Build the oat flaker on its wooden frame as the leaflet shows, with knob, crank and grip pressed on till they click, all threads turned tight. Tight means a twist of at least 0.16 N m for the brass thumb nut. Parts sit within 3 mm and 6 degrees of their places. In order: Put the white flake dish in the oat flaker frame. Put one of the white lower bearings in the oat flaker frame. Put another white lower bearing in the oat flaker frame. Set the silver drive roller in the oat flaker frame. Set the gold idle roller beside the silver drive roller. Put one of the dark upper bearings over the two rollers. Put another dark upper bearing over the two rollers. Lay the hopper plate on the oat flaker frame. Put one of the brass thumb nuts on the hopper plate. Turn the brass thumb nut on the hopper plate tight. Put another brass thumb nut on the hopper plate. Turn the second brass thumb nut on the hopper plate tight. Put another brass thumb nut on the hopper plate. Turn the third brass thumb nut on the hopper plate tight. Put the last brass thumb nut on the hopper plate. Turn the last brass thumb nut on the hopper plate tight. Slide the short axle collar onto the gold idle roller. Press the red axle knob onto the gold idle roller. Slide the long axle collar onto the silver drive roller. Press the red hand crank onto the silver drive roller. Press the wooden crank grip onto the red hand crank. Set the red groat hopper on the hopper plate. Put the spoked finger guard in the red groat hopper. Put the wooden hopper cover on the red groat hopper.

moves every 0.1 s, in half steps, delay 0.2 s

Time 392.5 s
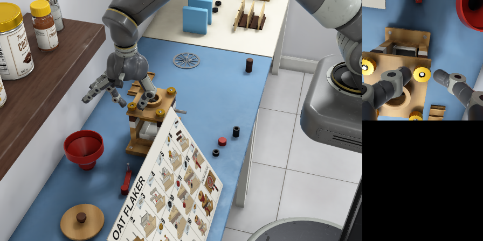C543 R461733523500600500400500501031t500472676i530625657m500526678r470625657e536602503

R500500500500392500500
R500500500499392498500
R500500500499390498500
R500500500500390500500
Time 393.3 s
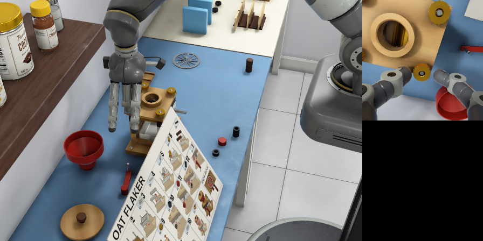C543 R461732523500600501511501401031t500472676i530625657m500526678r470625657e539602519

R501504502500392500500
R501508502499394498500
R500506500499428498500
R500502500500474500500
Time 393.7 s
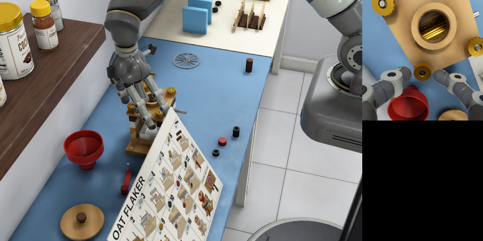C543 R461733523500600500582500443031t500472676i530625657m500526678r470625657e540605527

hold
hold
hold
hold
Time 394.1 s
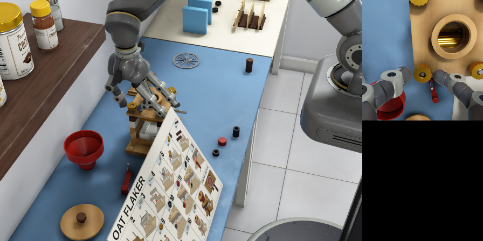C543 R461733523500600500593500462031t500472676i530625657m500526678r470625657e540605529

hold
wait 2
Rt500505500m500496501
hold
Rt500505500m500496500
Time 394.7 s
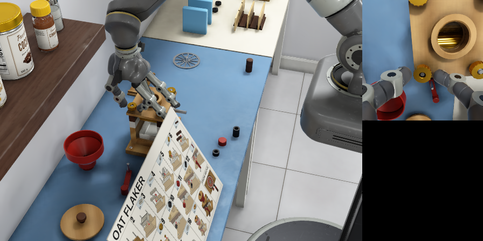C543 R461734523500600500592500462030t500472676i530625657m500525678r470625657e540605528

Rt500502500m500494500
Rt500500499m500494500
Rt500504499i500499501m500495498
R500502500t500514495i500495505m500482492r500497503
Rt500523491i500493506m500470485r500493506
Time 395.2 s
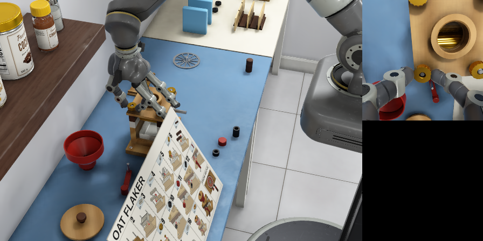C543 R461733523500600500592500462023t500475676i530625657m500521679r470625657e540605528

Rt500525489i500493506m500465482r500491508
Rt500525489i500492506m500465482r500492506
Ri500492506r500492506
Ri500492506r500493505
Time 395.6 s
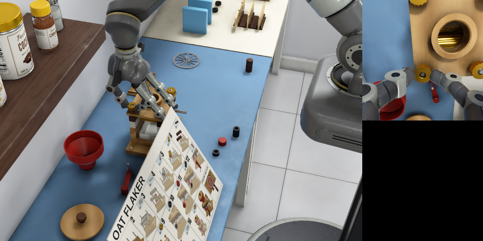C543 R461734523500600500592500462019t500478675i530615665m500520677r470613666e540605528

Ri500492505
Ri500511492r500506496
Ri500512491r500506496
Ri500511491
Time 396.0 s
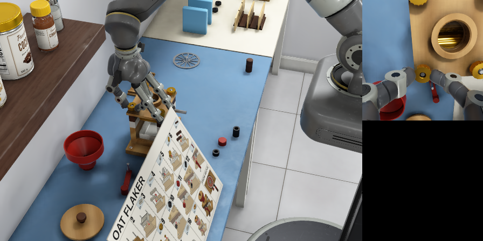C543 R461734523500600500592500462019t500478675i530611668m500520677r470607671e540605528

Ri500505496r500505496
Ri500505496r500505496
Rr500505496
Ri500505496
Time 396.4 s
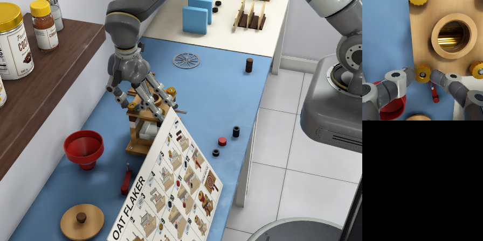C543 R461734523500600500592500462019t500478675i530621661m500520678r470613667e540605528

hold
hold
hold
R501498502500544500500
R501498502500590500500
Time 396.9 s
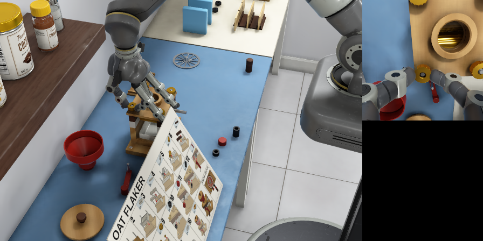C543 R461734523500600500591500458019t500478675i530624658m500520677r470614666e540605528

R502500499500606500500
R502500499501610502500e495490458
R502498499500612500500
R502498499500612500500
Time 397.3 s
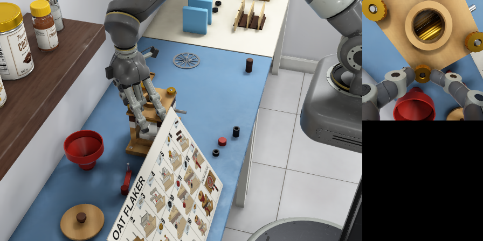C543 R461734523500600500542500409019t500478675i530624658m500520677r470614666e539604522

R502500499500612500500
R502500499500612500500
R501500497500612500500
R501500497500610500500
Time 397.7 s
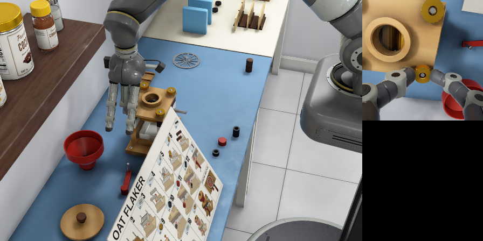C543 R461734523500600500459500409019t500478675i530624658m500520677r470615666e538603514

R501500497500610500500e493500452
R500500496500612500500
R500500496500612500500
R500500496500610500500
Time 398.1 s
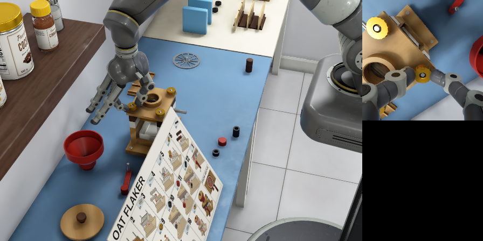C543 R461734523500600500404500471019t500478675i530624658m500520677r470615666e536603505

R500500496500610500500
R498500497500612500500
R498500497500612500500
R498500497500610500500
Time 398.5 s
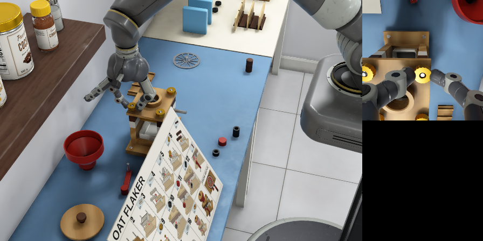C543 R461734523500600500415500553019t500478675i530624658m500520677r470615666e535604497

R498500497500610500500
R497500499500612500500
R497500499501612502500
R497500499503610501500e492524446
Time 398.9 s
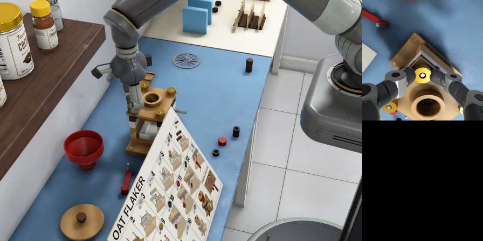C543 R462734523500600500483500599019t500478675i530624658m500520677r470615666e533607488

R497500499502610499500
R497500499502612499500
R498500501502612499500
R498500501502610499500
